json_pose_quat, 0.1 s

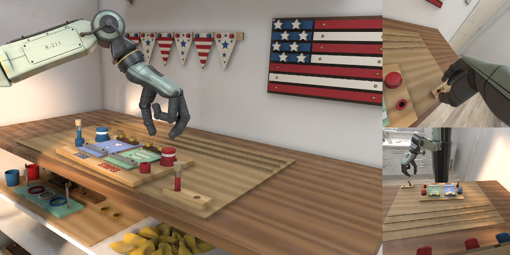R 502 -78 170, 0 1 -100, 81 -58 -1, 32, tips 19 30 148, 31 81 150, 8 82 150, -13 48 80. Base. Camera 192 -825 380, 45 86 -24, 89 -45 2
{"arm": {"position": [0.502, -0.078, 0.170], "rotation": [0.005, -0.890, -0.456, -0.002], "gripper": 0.032, "thumb": [0.019, 0.030, 0.148], "index": [0.031, 0.081, 0.150], "middle": [0.008, 0.082, 0.150], "ring": [-0.013, 0.048, 0.080]}, "base": [0.000, 0.000, 0.000]}

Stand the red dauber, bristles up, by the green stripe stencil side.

{"arm": {"position": [0.516, -0.121, 0.154], "rotation": [0.000, -0.891, -0.455, -0.002], "ring": [-0.013, 0.048, 0.079]}}
